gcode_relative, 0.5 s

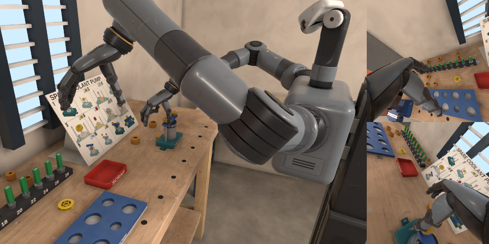R 610 -19 133, 0 1 -100, 72 69 0, 83, tips 21 -2 124, 28 98 125, 6 97 125, -13 40 66. L 514 417 373, 0 -1 -100, -79 -61 0, 96, tips 17 13 122, 29 -106 123, 6 -107 125, -18 -107 121. Base. Camera 74 859 588, 39 -83 -41, -89 -45 5

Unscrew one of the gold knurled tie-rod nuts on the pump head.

T1 G91 G1 X9.2 Y-27.8 Z2.2 A0.0 B0.0 C0.0 S85.7
T1 M100 (thumb) -1.6 0.2 0.0
M100 (base) 0.0 0.0 -0.1
